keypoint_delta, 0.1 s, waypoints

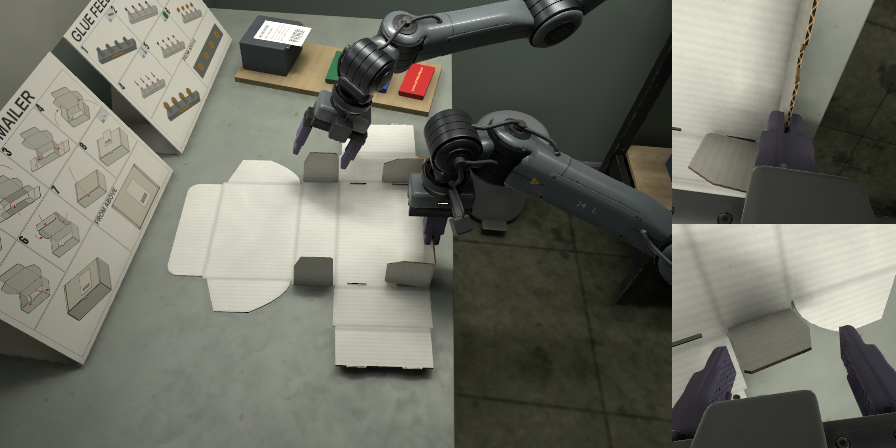R -30 716 749, -38 93 2, -93 -38 3, 85. L 157 723 559, -1 100 0, 100 1 -3, 2. Base. Camera 791, 0 78 63, 100 0 0

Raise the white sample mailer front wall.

R501526498502500500502500500 L501502500494500500503500500 B500500500
